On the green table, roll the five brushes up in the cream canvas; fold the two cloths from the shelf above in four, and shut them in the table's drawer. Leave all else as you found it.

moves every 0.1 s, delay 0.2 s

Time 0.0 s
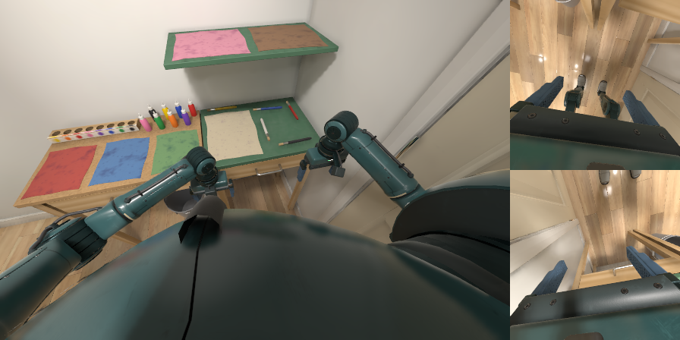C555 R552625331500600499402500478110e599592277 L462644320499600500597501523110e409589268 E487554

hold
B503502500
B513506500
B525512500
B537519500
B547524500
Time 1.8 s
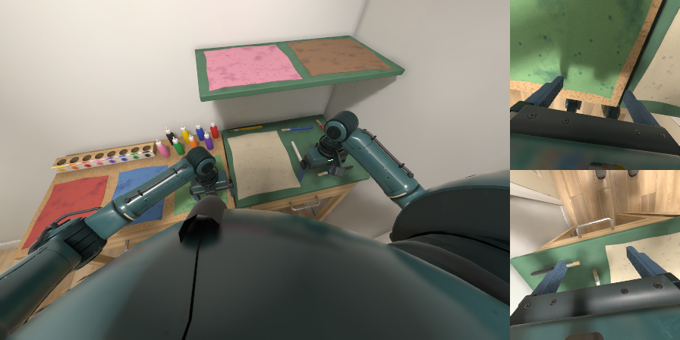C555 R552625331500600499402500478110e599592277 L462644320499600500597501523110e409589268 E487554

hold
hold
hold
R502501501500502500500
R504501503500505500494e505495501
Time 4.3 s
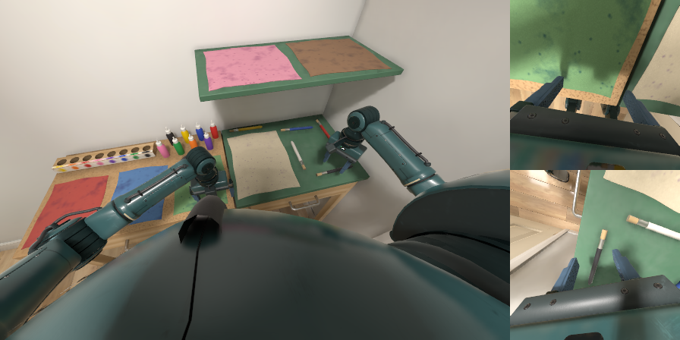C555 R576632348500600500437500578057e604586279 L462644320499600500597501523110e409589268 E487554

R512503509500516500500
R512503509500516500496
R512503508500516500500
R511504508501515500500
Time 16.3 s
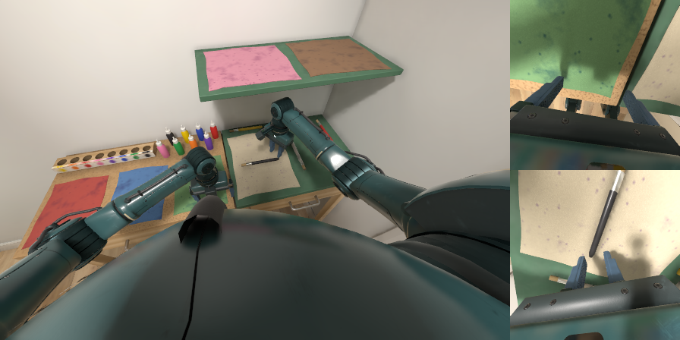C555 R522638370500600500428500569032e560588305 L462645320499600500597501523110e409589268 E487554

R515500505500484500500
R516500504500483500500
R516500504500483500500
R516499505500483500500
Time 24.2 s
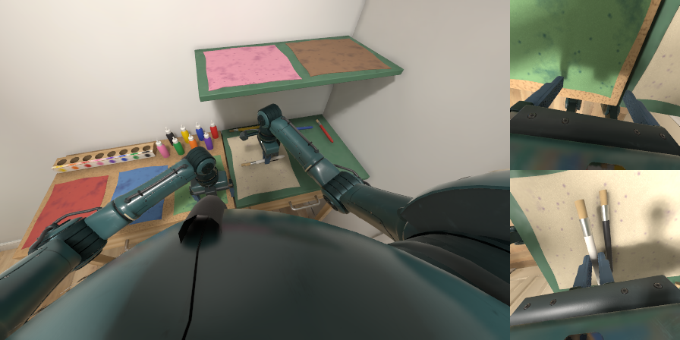C555 R509638358500600499476501597013e553594299 L463645320499600500597501523110e409589268 E487554

R498518499
R499516499
R499512499
R500508500
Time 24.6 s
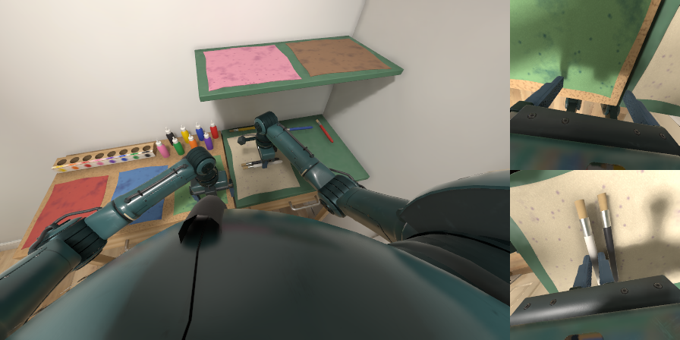C555 R508645357501600499479501598013e552596297 L462645320499600500597501523110e409589268 E487554

R500506500
R500503500
R500502500
hold
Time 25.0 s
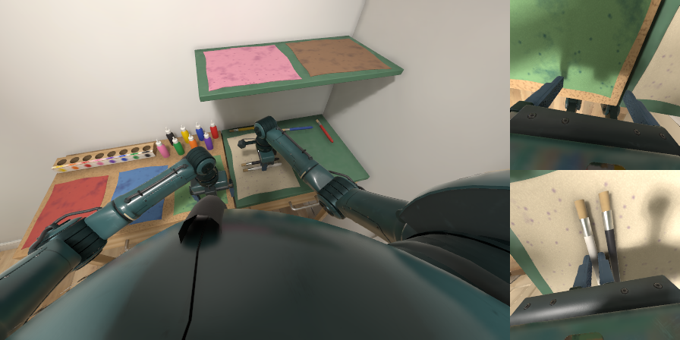C555 R508648357500600499478501598013e552596297 L462645320499600500597501523110e409589268 E487554

hold
hold
R500500500500500500506
hold
hold
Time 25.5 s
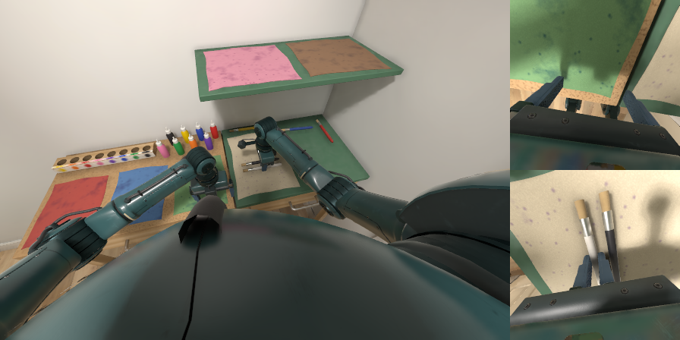C555 R508648357500600499478501598013e552596297 L462645320499600500597501523110e409589268 E487554

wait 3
R500497500
R500493500
R500489501
R501486501500501500507
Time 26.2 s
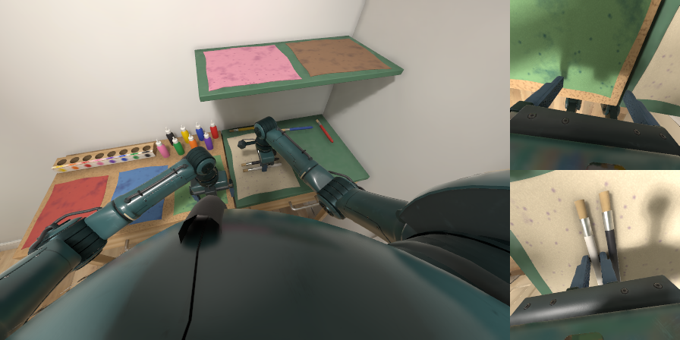C555 R508648357500600499478501598019e552596297 L462645320499600500597501523110e409589268 E487554

R506485502
R511485504500500500511
R513487506
R512490506
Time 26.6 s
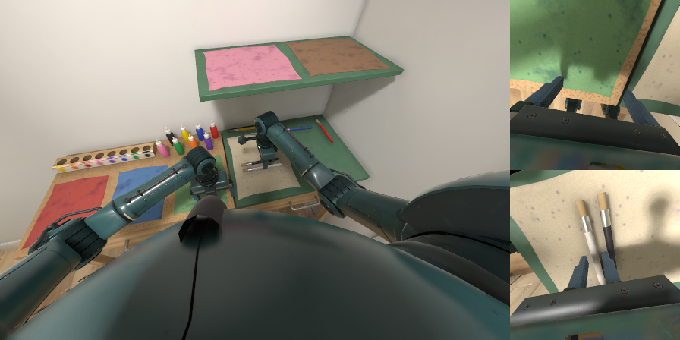C555 R509642358500600500479500598026e553596298 L463645320499600500597501523110e409589268 E487554

R508495504
hold
hold
R500500500
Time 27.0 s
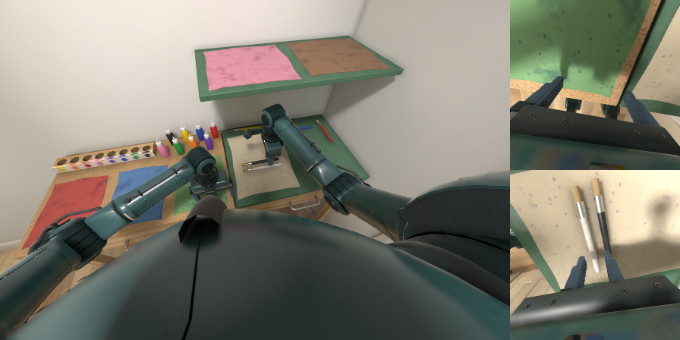C555 R514638360500600500479500598033e555594299 L462645320499600500597501523110e409589268 E487554

B501500500
B510500500
B525500500
B537500500
B539500500
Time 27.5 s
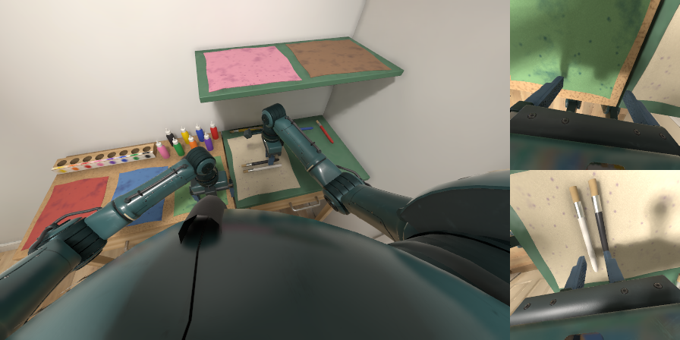C554 R513638361500600500479500598033e555594300 L462644321499600501597501523110e409589269 E487554

B530500500
B514500500
hold
hold
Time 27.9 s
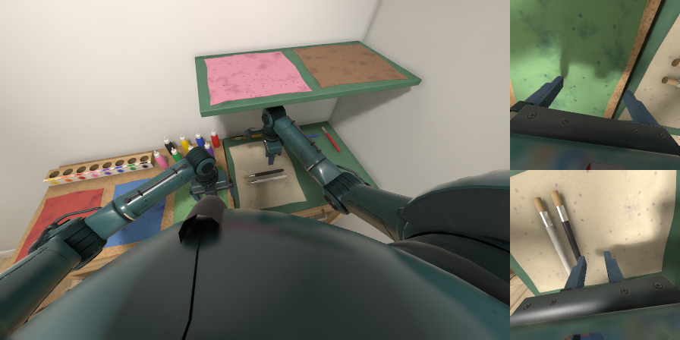C555 R514638360501600499479501598033e555594298 L463645320499600500597501523110e409589267 E487554

hold
hold
hold
hold
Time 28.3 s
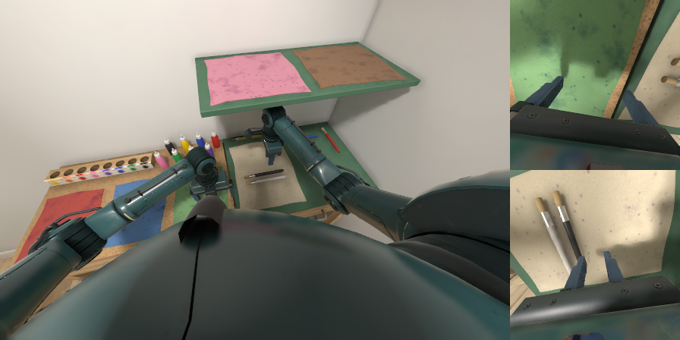C555 R514638360500600499479501598033e555594299 L462645320499600500597501523110e409589268 E487554

hold
hold
R500499500e500504501 L500499500e499503501
Re500507502 Le498506502
Re500510503 Le498509502
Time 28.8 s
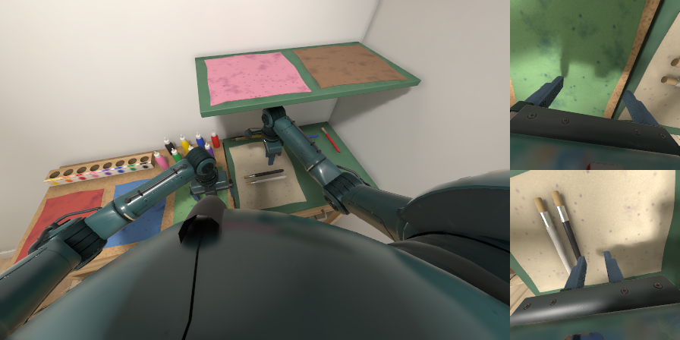C555 R514637360500600499479501598033e555594299 L462644320499600500597501523110e409589268 E487554

Re500511503 Le498510503
Re500513504 Le498512503
Re500514505 Le498513504
Re500515505 Le498514504
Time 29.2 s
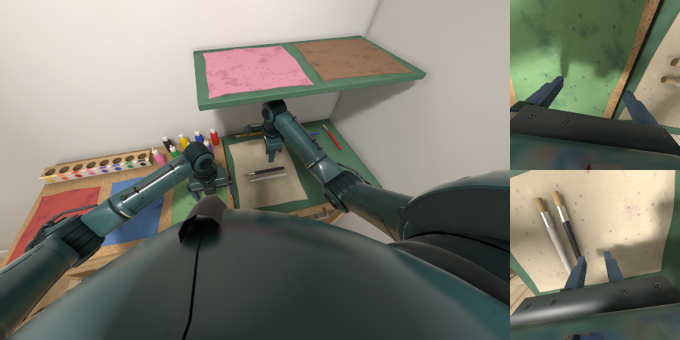C555 R514632360500600500479500598033e555593300 L463639320499600500597501523110e408587269 E487554

Re499515505 Le498514505
Re499515506 Le498514505
Re499515506 Le499515505
Re502513508 Le499515505
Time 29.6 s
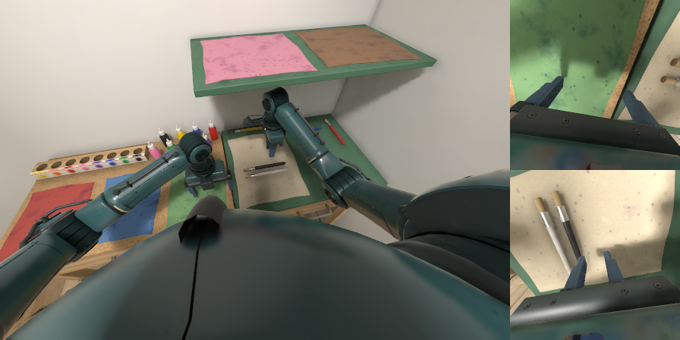C555 R514624360500600500479500598033e555591302 L463631320499600500597500523110e407585271 E487554

Re509508512 Le499515506
Re515505514 Le499515506
Re514503514 L500500500e500514506
Re511502511 Le500512505
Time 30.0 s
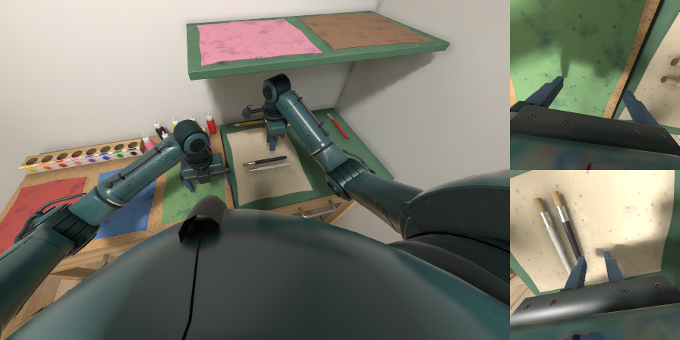C555 R514615360501600500479500598033e557587305 L463622320500600500597500523110e407582273 E487554

Re509501509 Le500510504
R500501500e507501506 L500501500e500507503
Re504501504 Le500505502
hold
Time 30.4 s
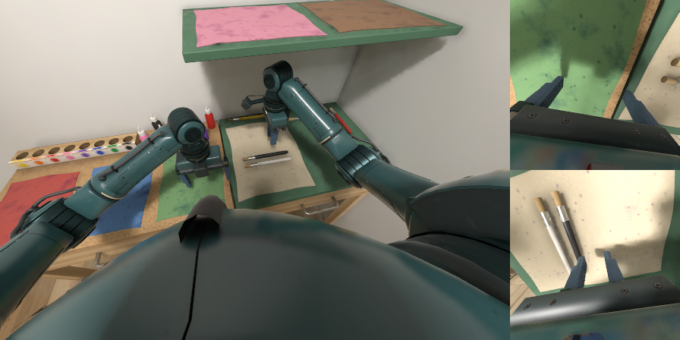C555 R514608360501600500479501598033e562581311 L462614320500600500597500523110e407581275 E487554

hold
hold
hold
R504501502500498500500e506497502
R509501504501495499500e512494503
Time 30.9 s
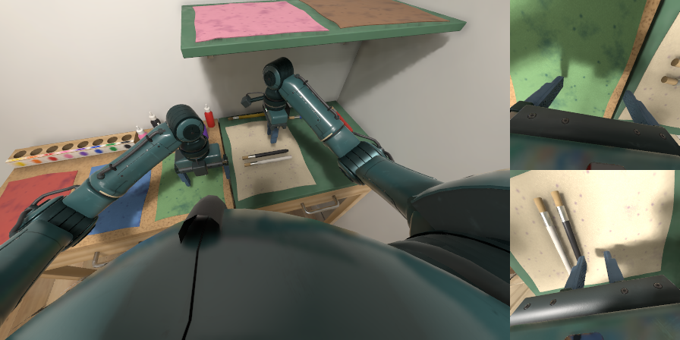C555 R514607360501600500479500598033e563580311 L462613320499600500597500523110e407580276 E487554

R517500508501490498500e519489504
R523500511502486498500e524485504
R528501513502484498500e528481504
R529501513502484497500e528479503
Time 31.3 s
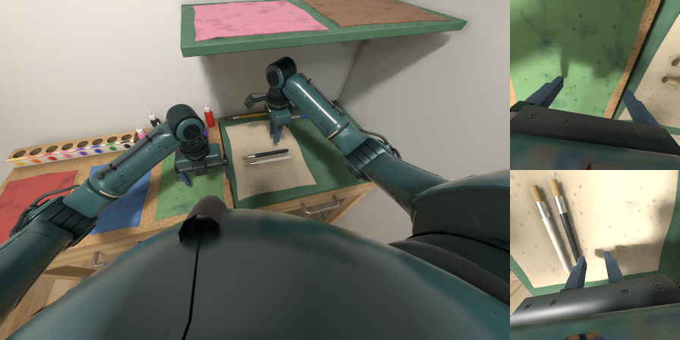C555 R517607362502600501471500596033e567577312 L462613320499600500597500523110e407580276 E487554

R529501514502484497500e524483501
R529501514502483497500
R529501514502483497500
R529500515502483498500
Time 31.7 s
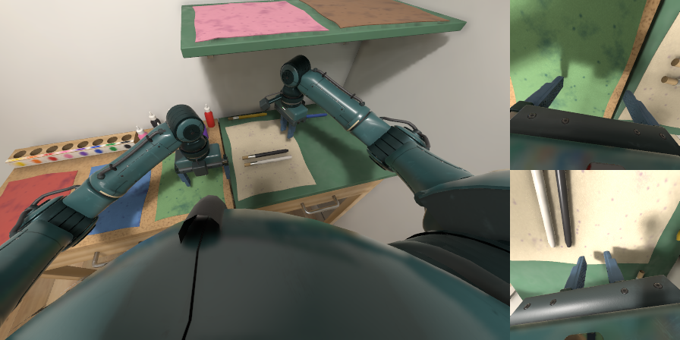C555 R529607368505600505450499587033e578570313 L463613320500600500597500523110e407580276 E487554

R529501514502483497500
R529501514502483497500
R529501514503483497500
R529501514503484497500
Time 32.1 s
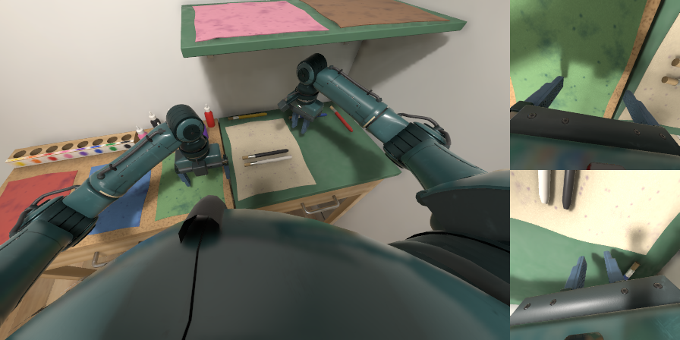C555 R542608374507599509430499571033e585566312 L462613320500600500597500523110e407580276 E487554

R528501514502484497500
R528500514502483497500
R529500514502483497500
R529501514502483497500
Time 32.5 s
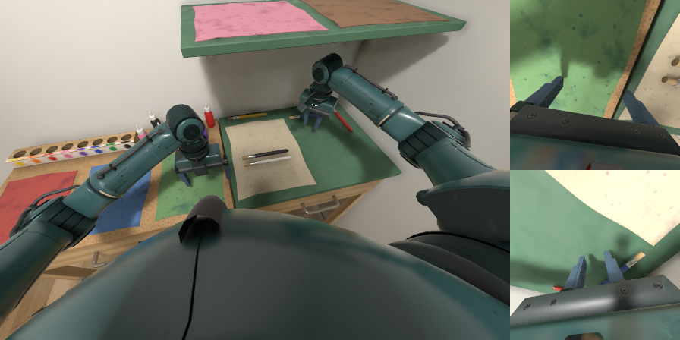C555 R554608379509599514415500552033e591564310 L462613320500600500597500523110e407580276 E487554

R528501515502483497500
R528501514503483497500
R528500514503483497500
R528501514502483497500
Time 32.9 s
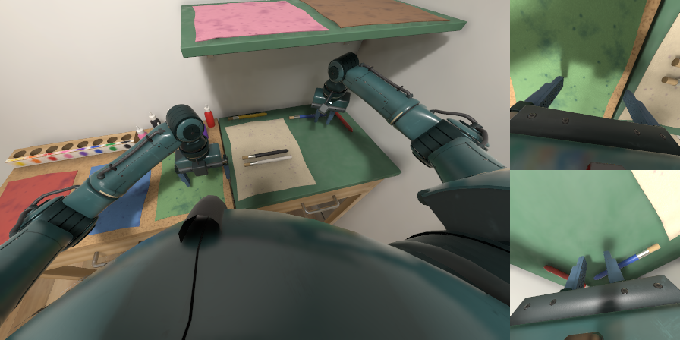C555 R567609386508598520403503526033e596561308 L462613320500600500597500523110e407580276 E487554

R528500515502483497500
R528501514502484497500
R527500513503484497500
R525500512503485498500
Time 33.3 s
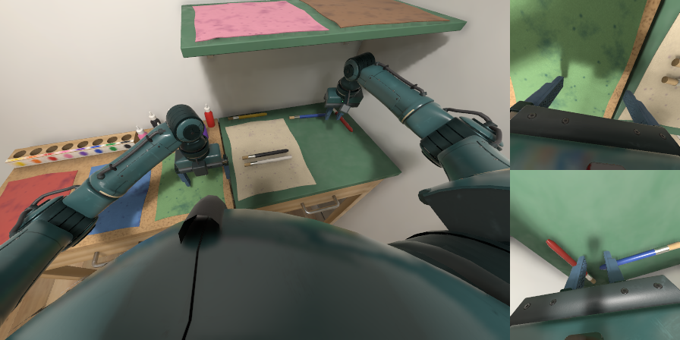C555 R579609392507597525400507501033e598559307 L463613320500600500597500523110e407580276 E487554

R519500509502489498500
R512501506501493498500
R505501503500496499500
R502500501
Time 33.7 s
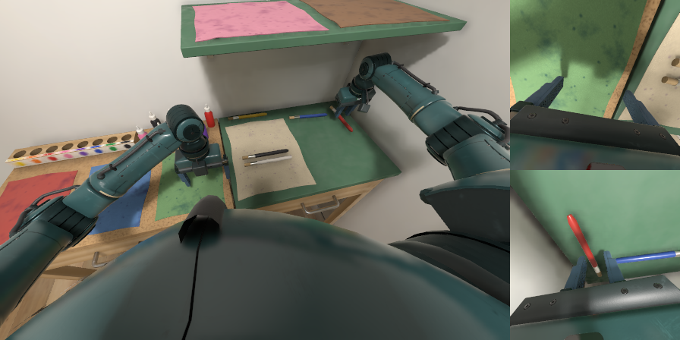C555 R589609397504596529402510483033e599558307 L462613320499600500597500523110e407580276 E487554

hold
hold
R500503502
R501506503501500500496
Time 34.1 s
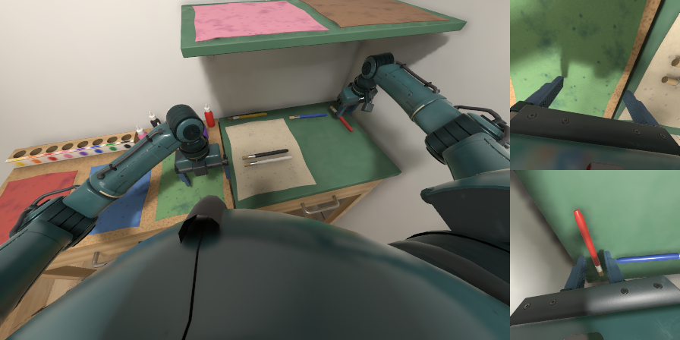C555 R590609397504596529402510481033e599558307 L462613320499600500597500523110e407580276 E487554

R503509505
R505511506500499500497
R503510506500499500500
R501509504
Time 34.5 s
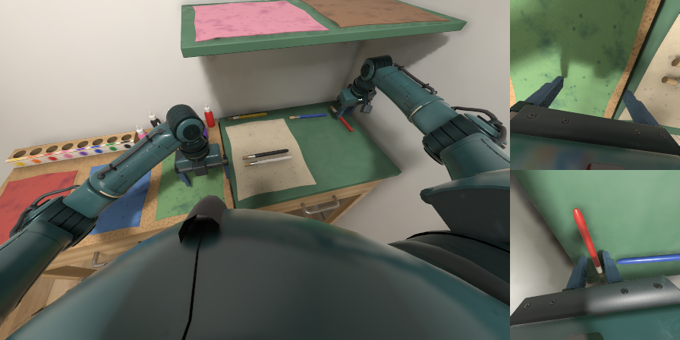C555 R591612399504596529402510481027e597559309 L462613320499600500597500523110e407580276 E487554

R501507502
R501506501
R500504501
R500503500500500500497
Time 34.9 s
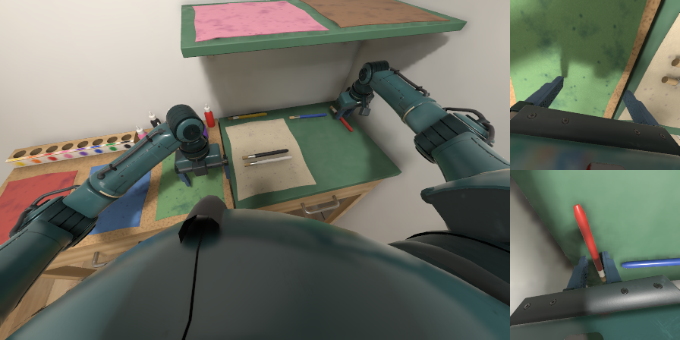C555 R591615400504596529403510480027e595560309 L462613320499600500597500523110e407580276 E487554

R500501500500500500497
hold
hold
hold
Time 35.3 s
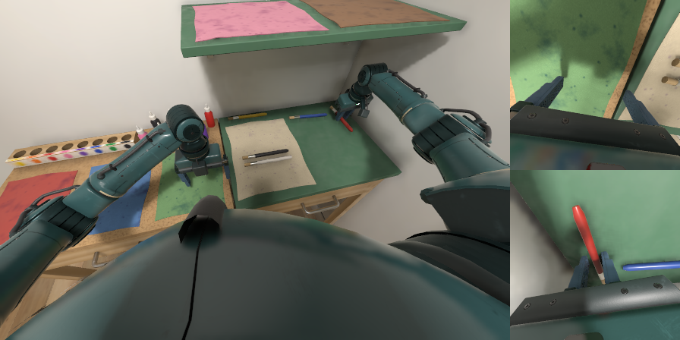C555 R591616401504596529403510480024e595560310 L462613320499600500597500523110e407580276 E487554

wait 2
R500500500500500500497
hold
R500500500500500500497
hold
R500500500500500500497
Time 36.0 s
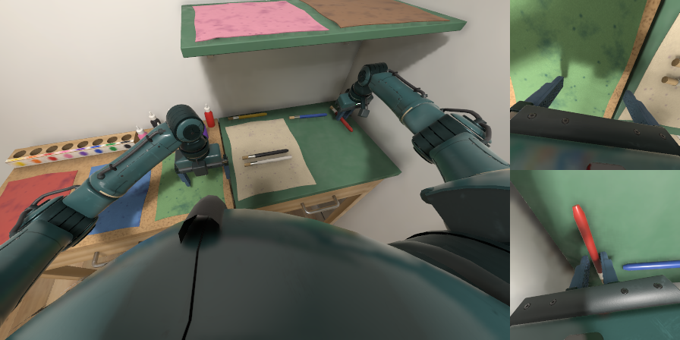C555 R591616401504596529403510480018e595560310 L462613320499600500597500523110e407580276 E487554

hold
R500500500500500500497
hold
R500501500500500500497
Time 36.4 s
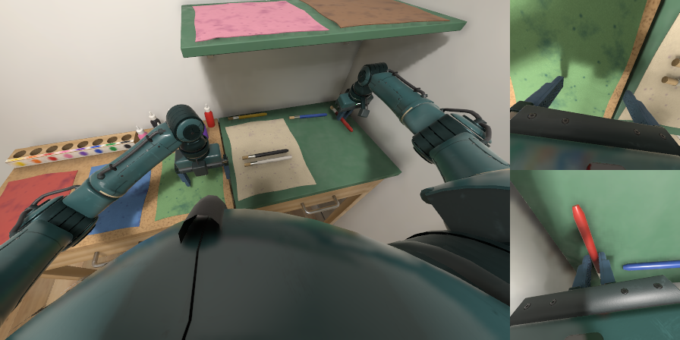C555 R591616401504596529403510480014e595560310 L462613320499600500597500523110e407580276 E487554

hold
R500501500500500500497
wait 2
R499498500
R499495499
R499490499
R497487498
R493485497500498500500
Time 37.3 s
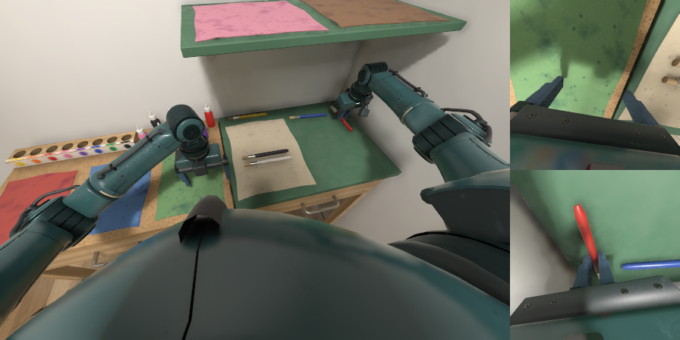C555 R591615400504596529403510480013e595559309 L462613320499600500597500523110e407580276 E487554

R488485495500497500500
R480488491500494500500
R472492489500490500500
R466496486500487500500
